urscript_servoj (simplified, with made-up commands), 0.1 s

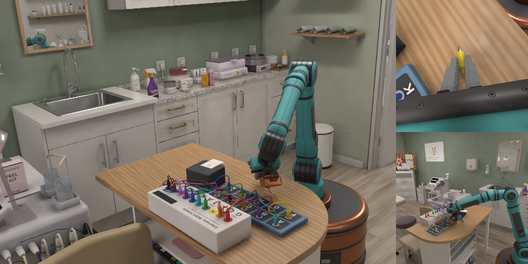R joints -20 14 97 -22 98 -35, 669 139 42, -31 -50 -81, -85 52 0, 11. Base. Camera 1858 1048 740, -65 -69 -32, -71 70 -6
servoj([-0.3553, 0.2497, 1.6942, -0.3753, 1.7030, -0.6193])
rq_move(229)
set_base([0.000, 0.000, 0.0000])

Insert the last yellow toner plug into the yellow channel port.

servoj([-0.3557, 0.2411, 1.6694, -0.3777, 1.7358, -0.6320])
rq_move(255)
